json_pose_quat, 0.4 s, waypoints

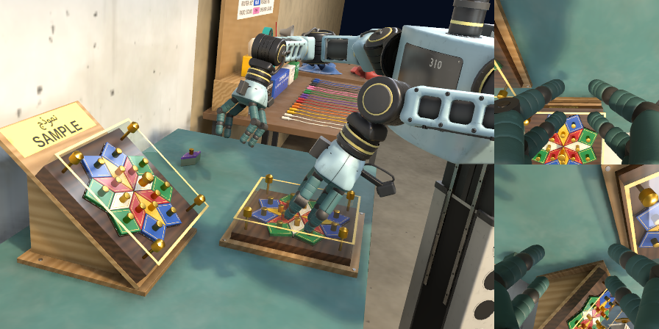R 440 -226 159, 34 25 -90, -59 81 0, 60, tips 18 -38 131, 19 38 131, -19 38 131, -19 -38 131. L 435 212 174, 37 -21 -91, 50 87 0, 22, tips 19 19 131, 19 -19 131, -19 -19 131, -19 19 131. Base. Camera 741 874 522, -27 -89 -36, -96 25 10
{"right": {"position": [0.440, -0.226, 0.159], "rotation": [0.208, -0.305, 0.927, 0.069], "gripper": 0.060, "thumb": [0.018, -0.038, 0.131], "index": [0.019, 0.038, 0.131], "middle": [-0.019, 0.038, 0.131], "ring": [-0.019, -0.038, 0.131]}, "left": {"position": [0.435, 0.212, 0.174], "rotation": [0.210, 0.252, 0.943, -0.057], "gripper": 0.022, "thumb": [0.019, 0.019, 0.131], "index": [0.019, -0.019, 0.131], "middle": [-0.019, -0.019, 0.131], "ring": [-0.019, 0.019, 0.131]}, "base": [0.000, 0.000, 0.000]}

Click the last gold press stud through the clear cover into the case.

{"right": {"position": [0.424, -0.337, 0.168], "rotation": [0.209, -0.271, 0.938, 0.061]}, "left": {"position": [0.436, 0.212, 0.174], "rotation": [0.209, 0.252, 0.943, -0.056], "middle": [-0.019, -0.018, 0.131]}}
